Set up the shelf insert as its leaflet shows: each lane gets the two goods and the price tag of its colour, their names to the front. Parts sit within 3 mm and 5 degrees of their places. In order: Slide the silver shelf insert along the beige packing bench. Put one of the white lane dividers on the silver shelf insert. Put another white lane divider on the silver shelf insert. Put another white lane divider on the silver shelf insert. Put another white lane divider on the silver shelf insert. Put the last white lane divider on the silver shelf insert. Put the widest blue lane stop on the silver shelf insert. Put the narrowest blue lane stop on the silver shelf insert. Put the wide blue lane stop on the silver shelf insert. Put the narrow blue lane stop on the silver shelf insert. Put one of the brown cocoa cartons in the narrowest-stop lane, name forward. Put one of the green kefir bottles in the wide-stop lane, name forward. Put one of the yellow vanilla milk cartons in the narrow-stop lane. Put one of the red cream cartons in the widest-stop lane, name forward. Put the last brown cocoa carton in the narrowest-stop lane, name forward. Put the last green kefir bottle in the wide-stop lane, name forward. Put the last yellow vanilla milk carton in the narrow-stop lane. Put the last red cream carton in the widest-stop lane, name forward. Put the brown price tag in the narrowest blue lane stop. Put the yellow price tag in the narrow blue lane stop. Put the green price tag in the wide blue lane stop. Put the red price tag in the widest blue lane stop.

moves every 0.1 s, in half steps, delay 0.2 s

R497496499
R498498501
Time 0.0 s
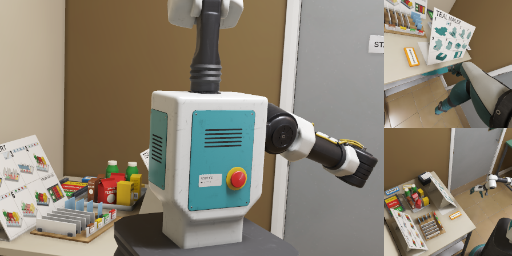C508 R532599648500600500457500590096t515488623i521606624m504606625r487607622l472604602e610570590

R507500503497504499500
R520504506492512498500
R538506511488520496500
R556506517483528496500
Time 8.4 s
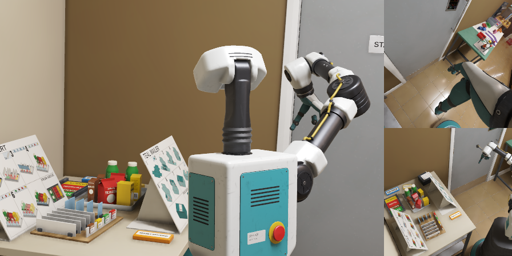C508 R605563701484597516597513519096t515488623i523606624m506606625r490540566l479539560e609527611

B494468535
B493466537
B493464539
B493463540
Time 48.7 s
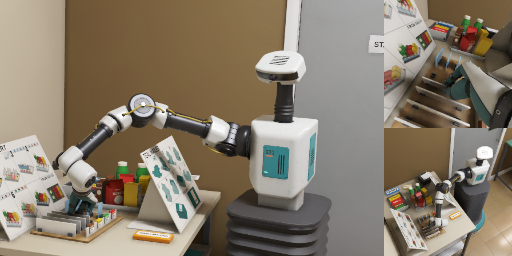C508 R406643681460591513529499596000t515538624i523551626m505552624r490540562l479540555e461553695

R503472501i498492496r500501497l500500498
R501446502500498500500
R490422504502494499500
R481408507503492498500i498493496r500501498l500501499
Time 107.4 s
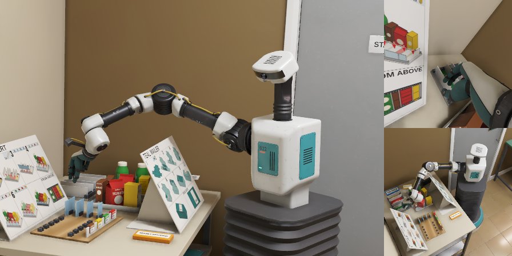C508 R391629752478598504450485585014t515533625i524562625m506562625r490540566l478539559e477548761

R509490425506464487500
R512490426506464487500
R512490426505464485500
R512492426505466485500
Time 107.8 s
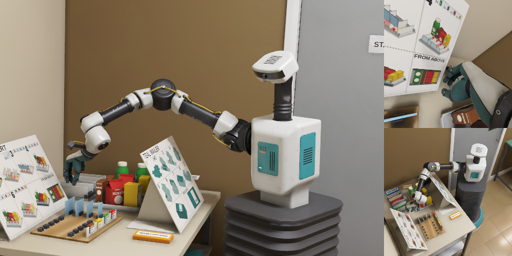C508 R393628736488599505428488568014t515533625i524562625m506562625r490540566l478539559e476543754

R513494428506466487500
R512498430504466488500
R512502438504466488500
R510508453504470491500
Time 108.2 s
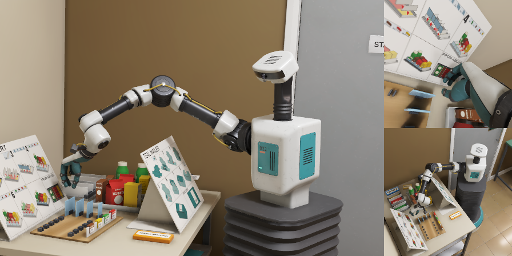C508 R396628719498600508411494544014t515533625i524562625m506562625r490540566l478539559e476539743

R509512466502478492500
R507508481501488494500
hold
hold
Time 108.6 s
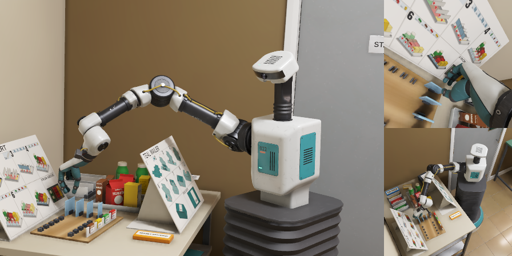C508 R397630711502599510404499529014t515533625i524562625m506562625r490540566l478539559e475539739

hold
hold
hold
R501496502
hold
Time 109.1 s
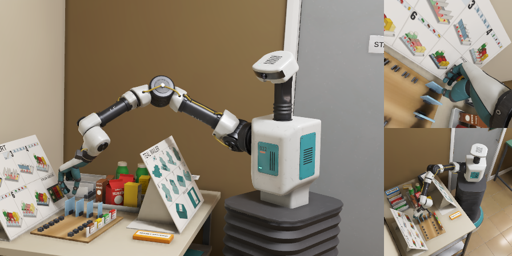C508 R397630711503599510404499528014t515533625i524562625m506562625r490540566l478539559e475539739

hold
hold
R503516498
R503536498
R502540499
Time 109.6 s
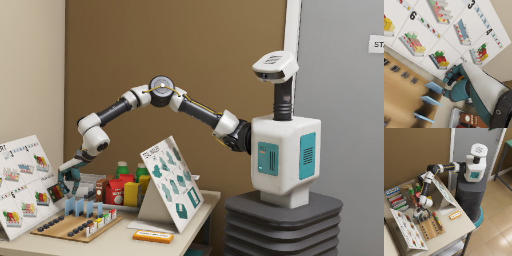C508 R397630711503599510404499529014t515533625i524562625m506562625r490540566l478539559e475539739

R502528499
R504514500
hold
hold
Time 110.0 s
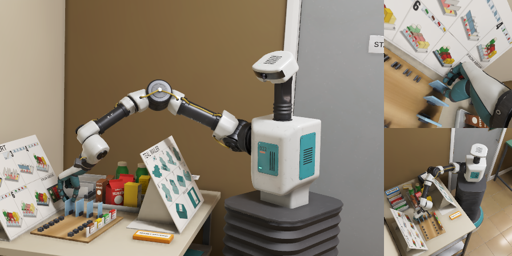C508 R397638711503599511404500529014t515533625i524562625m506562625r490540566l478539559e473543736

hold
Rt500506500i500495500m500495500
R503496501
Rt500506500i500494500m500495500
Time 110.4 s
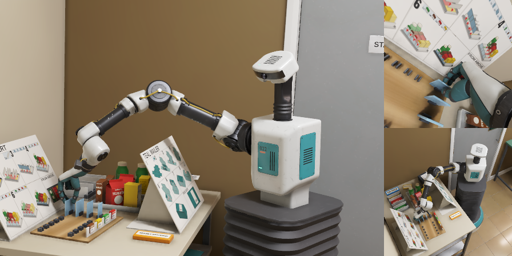C508 R397639711503599510404499529013t515533625i524561625m506561625r490540566l478539559e473543736

Rt500506500i500494500m500495500
Rt500505500i500494500m500495500
Rt500503499i499498499m500499499
Rt501512495i498496497m500496497r500500499l501500499
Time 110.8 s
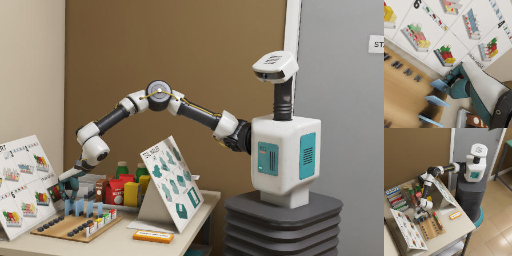C508 R397639711502599510404499529001t515539625i524555626m506555626r490540566l478539559e473543736

Rt502520491i498492496m500493495r500500497l501500497
Rt502523490i498489496m499490495
Rr500500497l501500497
Rr500500497l500500498
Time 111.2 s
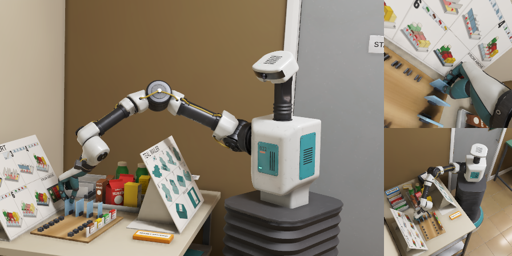C508 R397639711503599510404500529000t515541624i524555625m507555625r490540564l479539557e473543736

Rr500500497l500500498
Rr500500497l500500498
hold
Rt503521491i497489495r500501498l500501498
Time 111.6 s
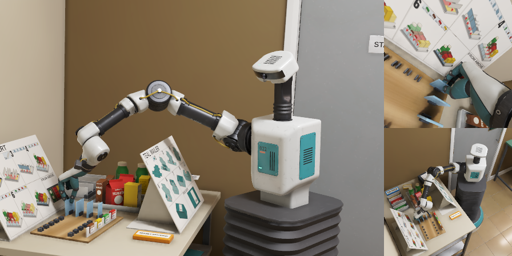C508 R397639711503599510404499529000t515541624i525554626m506555625r491540559l479539554e473543736

hold
R504492500
R504480500r499501498l500501499
R501464502500498500500
R495448510501492502500
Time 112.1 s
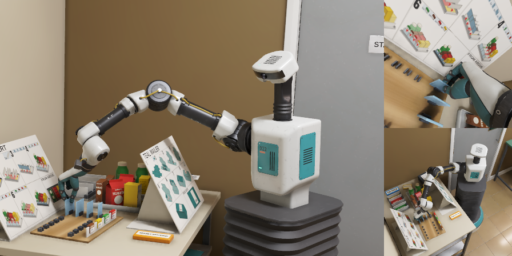C508 R397638711503599510404499529000t515541624i525554625m506555625r491541558l479540552e473543736

R488440522504486502500r500502499l500501499
R482440535506482501500
R476444541507480500500
R479454542507482500500
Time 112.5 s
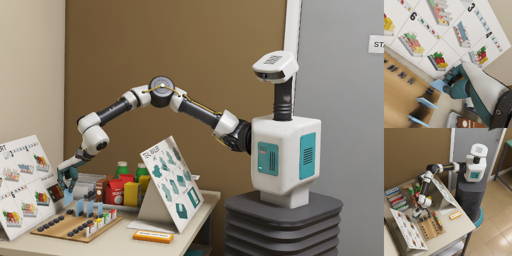C508 R395628714501599512402498522000t515541624i525554625m506555625r490542556l478542551e475539741

R483460537506484498500
R492476521
hold
R504496500501500502500
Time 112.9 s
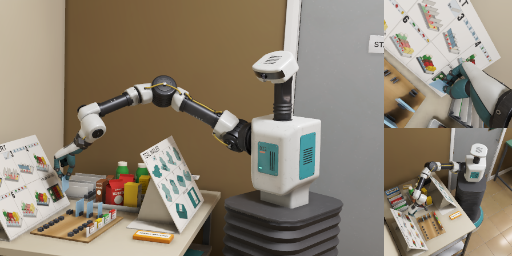C508 R390619723500599517400498509000t515541624i525554625m506555625r490543556l478542551e477540751

hold
hold
B500500499
R503496501 B498500490
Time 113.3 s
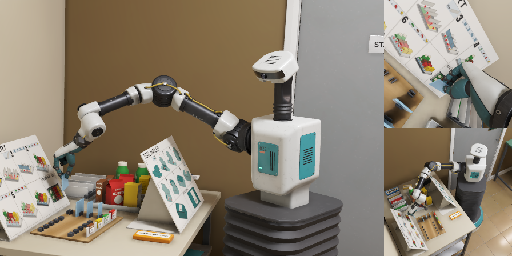C508 R390619722499599517400498509000t515541624i525554625m506555625r490543556l478542551e477540751

B494501473
B490501456
B487501444
B486502440
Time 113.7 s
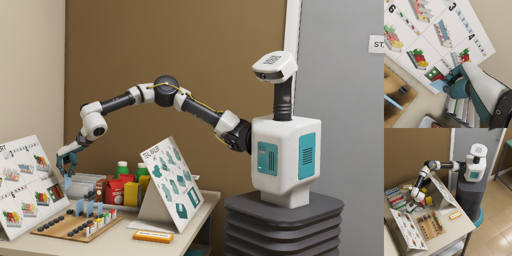C508 R391620734500598517401498514000t515541624i525554625m506555625r490543556l478542551e480540756

B487502443
B489501452
B492501467
B497501485
